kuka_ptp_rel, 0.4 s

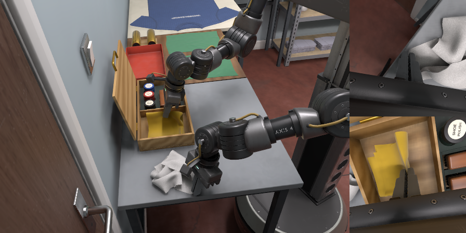R joints 16 6 -20 87 22 -87 18, 555 -244 873, 27 -12 -95, -37 -93 1, 3. L joints 41 0 -49 45 -38 -57 82, 607 66 816, 26 0 -96, 6 -100 1, 2. Torso joints 915. Camera 852 500 1553, -31 -69 -66, -89 46 -6

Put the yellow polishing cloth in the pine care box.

R: PTP_REL {A1 0.16, A2 -3.40, A3 10.15, A4 -6.10, A5 -4.85, A6 1.18, A7 -5.01}
R: GRIP(5.2)
L: PTP_REL {A1 0.08, A2 -0.07, A3 -0.02, A4 -0.27, A5 0.09, A6 0.15, A7 -0.11}
L: GRIP(0.0)
